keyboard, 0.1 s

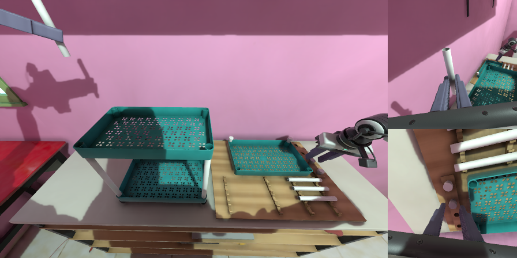R 537 464 361, 12 94 32, -93 0 36, 36. L -317 21 367, 71 42 57, 63 0 -78, 13. Base. Head 0 40. Camera 517, 0 64 77, 100 0 0

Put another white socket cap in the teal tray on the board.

R> f4 L> x13
